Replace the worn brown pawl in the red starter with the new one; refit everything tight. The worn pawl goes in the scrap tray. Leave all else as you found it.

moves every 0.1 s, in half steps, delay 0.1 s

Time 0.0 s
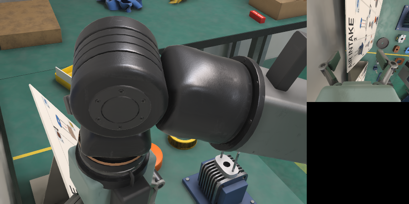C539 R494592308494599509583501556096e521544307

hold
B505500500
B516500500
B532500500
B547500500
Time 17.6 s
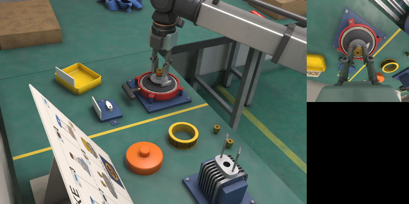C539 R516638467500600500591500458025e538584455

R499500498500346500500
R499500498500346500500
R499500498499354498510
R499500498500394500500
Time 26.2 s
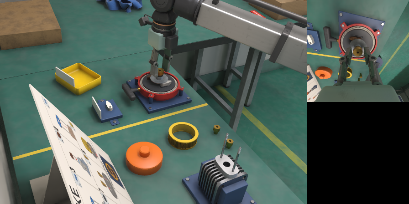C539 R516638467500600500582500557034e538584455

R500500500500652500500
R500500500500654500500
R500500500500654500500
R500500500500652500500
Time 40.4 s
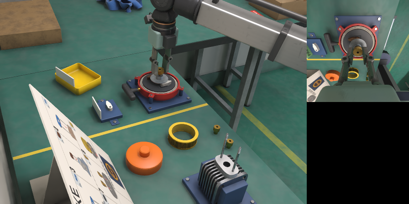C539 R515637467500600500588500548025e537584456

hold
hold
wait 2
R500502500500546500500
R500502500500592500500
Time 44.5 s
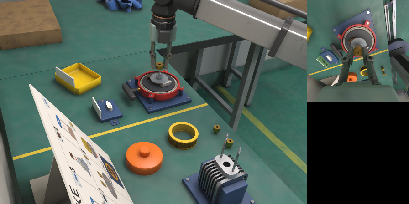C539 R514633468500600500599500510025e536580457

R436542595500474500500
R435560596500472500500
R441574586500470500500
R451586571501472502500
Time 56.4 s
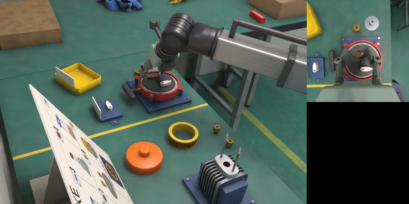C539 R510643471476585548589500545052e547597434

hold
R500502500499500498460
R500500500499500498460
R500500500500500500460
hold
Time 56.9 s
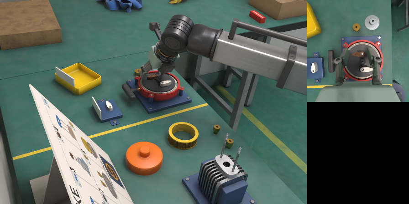C539 R510644471477585548589500545051e546598435

R500500500500500500463
hold
hold
hold
hold
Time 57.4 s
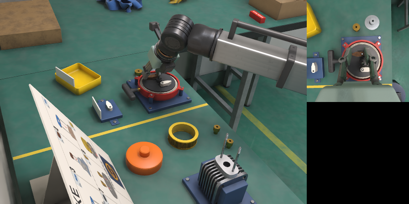C539 R510644471477585548589500545036e546598435

hold
R500484500
R498468501
R488458502500498500500
R470460503500494500500
R437472506500488500500
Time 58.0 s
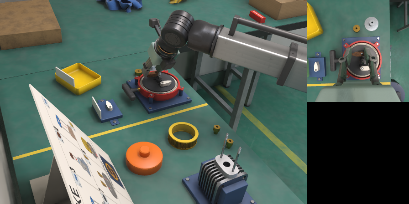C539 R510640471477585548589500545036e546594435

R404484508497482499500
R378494511497478499500
R364502512498476501500
R360508512500476500500
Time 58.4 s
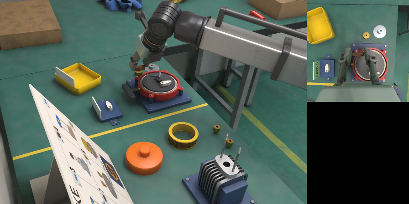C539 R497637473473585545586500552036e535591438

R360510512501474502500
R360514512500474500500
R362518511501474502500
R366524511501476502500
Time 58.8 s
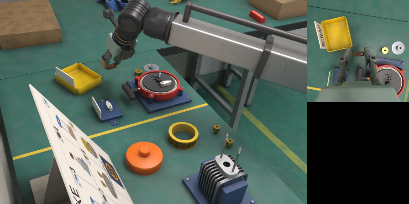C539 R475638474467585541578500563036e517592442

R375528510501478502500
R402530509501482502500
R432530506501486502500
R464522502
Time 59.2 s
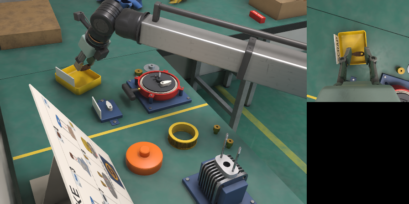C539 R455642476462585537569500572036e500595447

hold
R496504500
hold
hold
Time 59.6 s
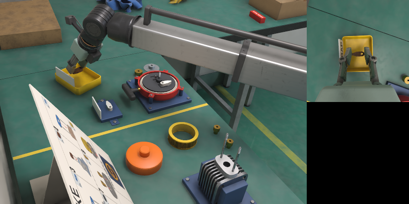C539 R450645477460585536567500575036e496598447

R500500500
R500502500
R500514500
R500528500
R500542500
R500546500
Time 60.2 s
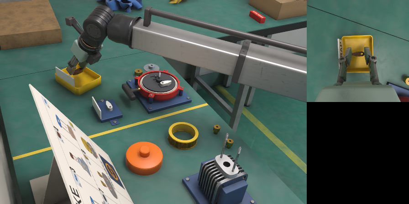C539 R450647477460585536567500575036e496600447

R502540499
R500530500
R500516500
hold
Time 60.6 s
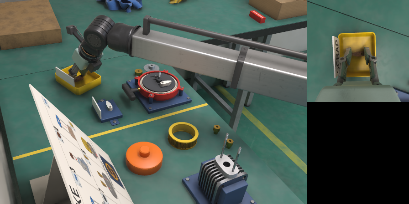C539 R450653477460585536567500575036e496606447

hold
hold
hold
R500502500500500500510
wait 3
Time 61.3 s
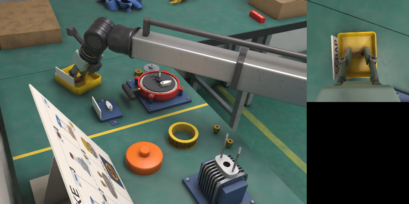C539 R450654477460585536567500575038e496606447

hold
hold
R500476500
R500452500
R501434497494508501500
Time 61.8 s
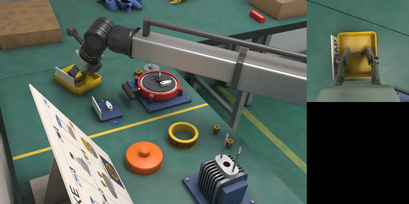C539 R450654477460585536567500575046e496606447

R503434494488516502506
R509450488481528504500
R515464482477534504500
R520476475475540505500
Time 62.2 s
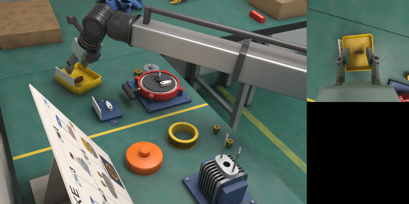C539 R451644476462586534572504570051e496597448

R523486471473544506500
R526490469473546506500
R526494469474546503500
R528496468476544502500
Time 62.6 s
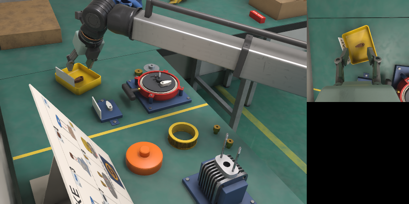C539 R454641472467589530585515550052e497592446

R525498467476546502500
R525498467476546502500
R526500469476546502500
R526500469478546501500
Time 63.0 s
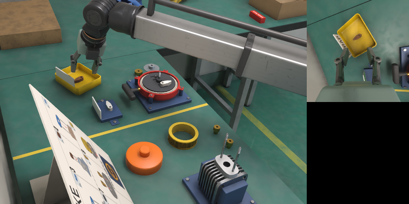C539 R458640466472593525594522525052e498590444

R526502469479546500500
R528502468478548498500
R526504469478548498500
R526504469480548497500
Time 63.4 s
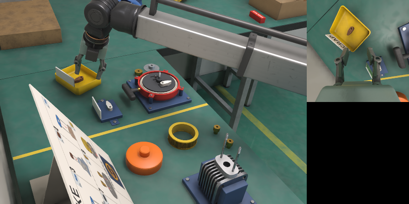C539 R463640462477595520597524497052e499589442

R525504467482548496500
R525504467482548496500
R527506466482550496500
R526506469484550495500
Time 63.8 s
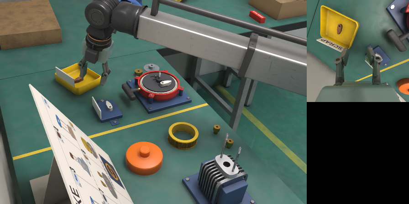C539 R467641457484597515593520469052e500588440

R525506467484550495500
R525506467485548494500
R525508467485548494500
R526508469487550493500
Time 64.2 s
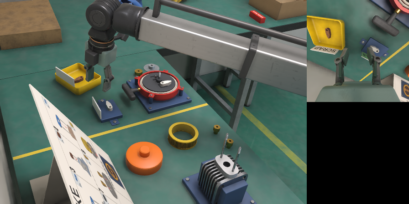C539 R471642451489599510581515443052e501588438

R526510469486550492500
R526510469486550492500
R526512469488548491500
R523514471491546491500
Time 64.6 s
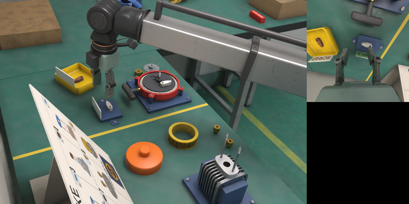C539 R475643446495600505563507423052e502589436

R520516475493538492500
R514512483494526494500
hold
hold
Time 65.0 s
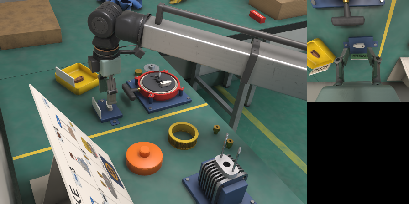C539 R478646442500600501544501410052e502591434

hold
hold
R500518500
R500534500501500502500
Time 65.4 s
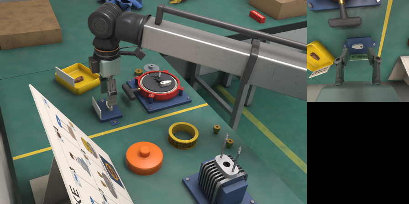C539 R479646442501600500542500409052e502591434

R500544500
R500538500
R500524500
R500514500
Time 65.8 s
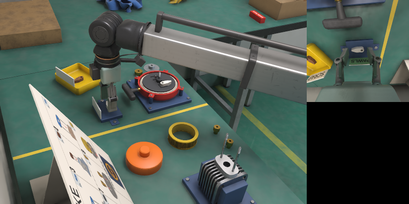C539 R479652442500600500542500409052e503596434

hold
R500502500500500500460
R500500500500500500460
R500500500500500500460
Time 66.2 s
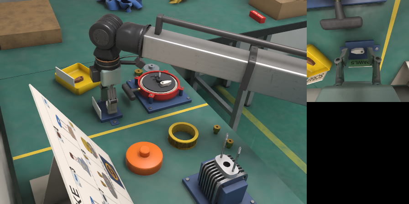C539 R479653442500600500542500409052e503598434

R500500500500500500460
R500500500500500500490
R500500500500500500490
R500500500500500500490
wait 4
R504482503500492500500
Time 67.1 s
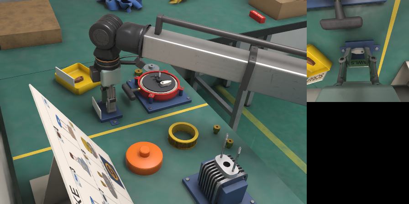C539 R479653442500600500542500409036e503598434

R506464506500482500500
R514450513500470500500
R520450519500460500500
R528456526500452500500
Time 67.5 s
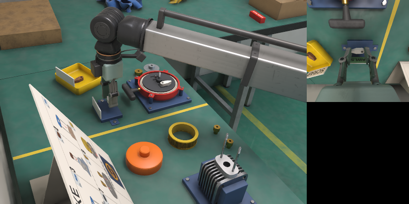C539 R480648443500600500551500414036e503594435

R533458530500448500500
R536464532499448498500
R536466532499448498500
R537470534500448500500
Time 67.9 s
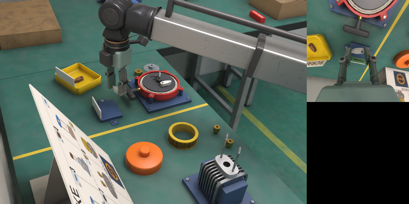C539 R485641447500600500573500432036e508588438

R538470536500448500500
R539474538500448500500
R539476538500446500500
R542478538500446500500
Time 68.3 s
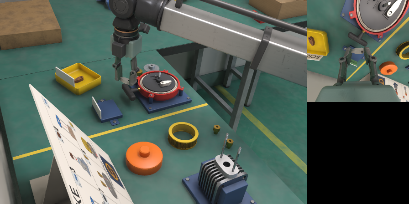C539 R491637453500600500589500455036e514583443

R542480538500446500500
R542482538500448500500
R543486540500448500500
R544490542500448500500
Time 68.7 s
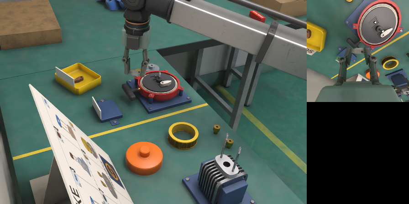C539 R498634459500600500599500483036e520581449

R546494541500448500500
R545502539500448500500
R543510540500448500500
R537522534500448500500
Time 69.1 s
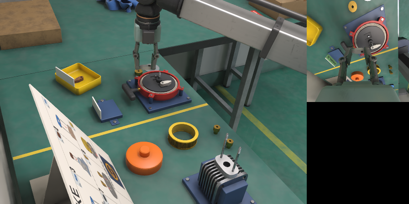C539 R505633466500600500599500512036e526580454

R532534528500448500500
R523542521502456499500
R514544513502464499500
R506532506
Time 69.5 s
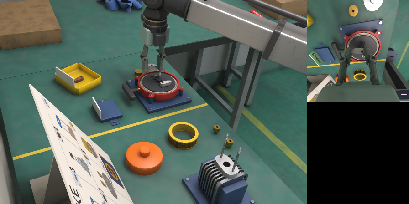C539 R510638470500600500592500538036e532584459

R501518502500488500500
hold
hold
hold
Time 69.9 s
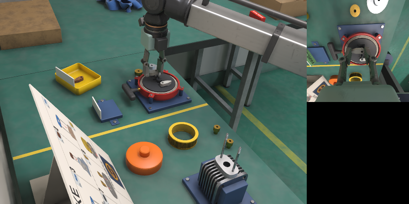C539 R510641471500600500589500545036e532587459

R500510500
R500518500
R500524500
R500522500
hold
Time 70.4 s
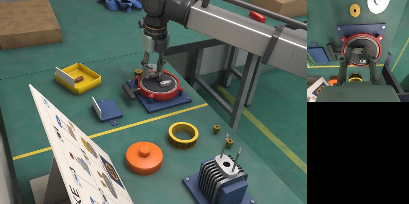C539 R510643471500600500589500545036e532589459

R500508500
hold
R500502500
hold
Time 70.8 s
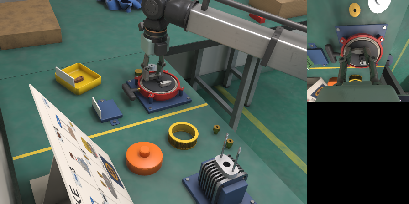C539 R510645471500600500589500545036e532591459

hold
R500500500500500500510
hold
hold
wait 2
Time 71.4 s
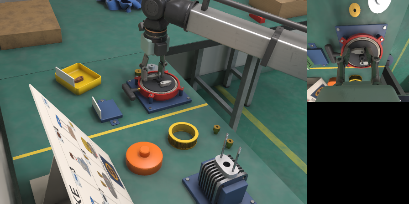C539 R510645471500600500589500545046e532591459

hold
R501484506504498503500
R500470516507496505491
R499468539517494514500
R500478564527492519500
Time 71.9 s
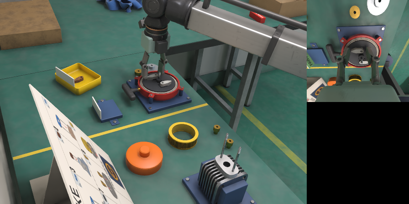C539 R510642472499600502589500546041e533589459

R499494583533490523500
R501504591539490524500
R499512592539490524500
R498516591541490525500
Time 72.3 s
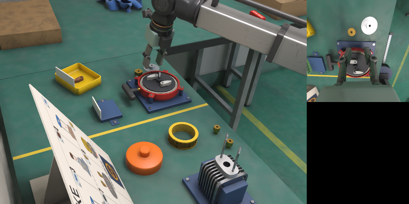C539 R510641485486597519586502551037e539588461

R499522588541490523500
R499530583541490523500
R499536567536490519500
R500534548528492514500
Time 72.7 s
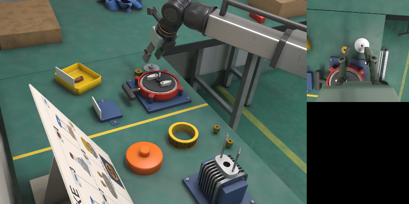C539 R510645499473588538583502556037e546595463

R500526525518496508500
hold
R500506504
hold
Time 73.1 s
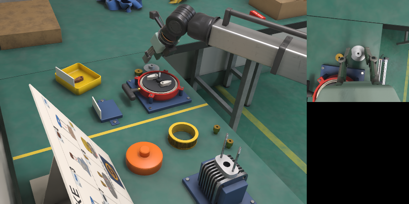C539 R510649503468583546582500558037e550603464

hold
hold
hold
R500516500
R500530500
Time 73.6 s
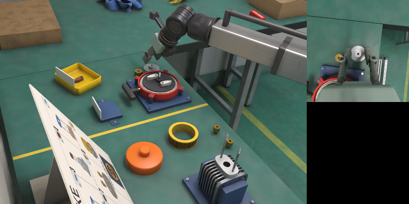C539 R510649503468582546582500558037e550603464

R500536500
R500532500
R500520500
hold
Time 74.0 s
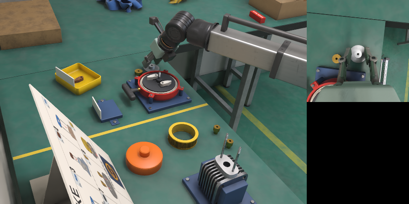C539 R510654503468582546582500558037e550607464

hold
R500500500498500501463
hold
R500500500
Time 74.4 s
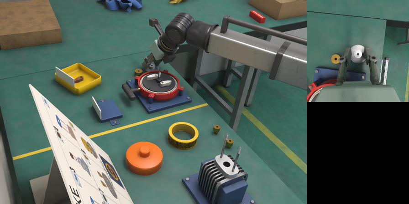C539 R510655503467583546582500558037e550608464

hold
hold
hold
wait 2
R501482497
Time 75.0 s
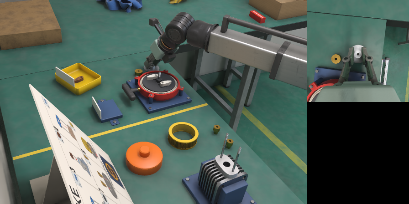C539 R510655503467583546582500558020e550608464

R502460492
R504432475
R508416452
R511412425
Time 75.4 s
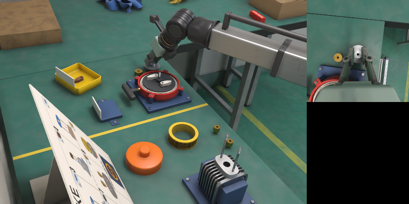C539 R510650502467583546582500558020e550604463

R513420405
R517432392
R518444385
R518458385
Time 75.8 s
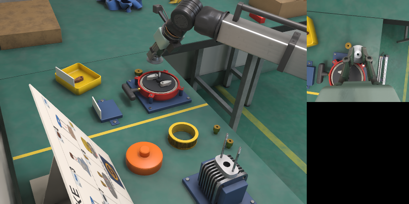C539 R512637489467583546582500558020e553593451

R515472388
R513492413
R508508441
R506512469
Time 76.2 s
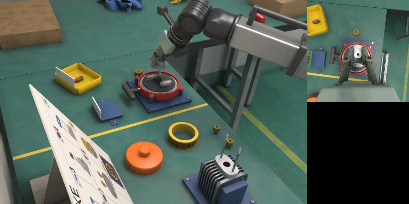C539 R515632471467582546582500558020e556588435

R502510487
hold
hold
hold
